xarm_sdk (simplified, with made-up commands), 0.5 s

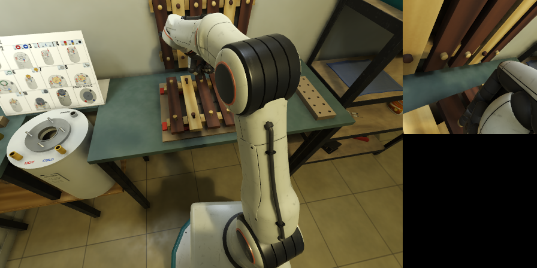R 721 126 74, 2 0 -100, 69 -72 2, 0, tips 29 61 114, 26 61 174, 9 62 106, -14 57 94, -31 55 85. Camera 10 153 604, 58 -2 -81, -3 -100 0
arm.set_servo_cartesian([721.3, 126.0, 73.8, 179.0, -1.0, 43.6])
arm.set_gripper_position(0)
arm.move_thumb(29.5, 61.2, 114.4)
arm.move_index(25.6, 61.1, 174.4)
arm.move_middle(8.6, 61.6, 105.9)
arm.move_ring(-13.9, 56.8, 94.2)
arm.move_little(-31.4, 55.0, 84.9)

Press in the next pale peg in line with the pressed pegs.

arm.set_servo_cartesian([712.2, 182.2, 103.1, 179.8, 0.3, 43.6])
arm.move_thumb(30.2, 62.4, 114.0)
arm.move_index(24.1, 69.6, 177.2)
arm.move_middle(8.6, 61.6, 105.8)
arm.move_ring(-14.0, 57.0, 94.4)
arm.move_little(-31.2, 54.9, 85.0)
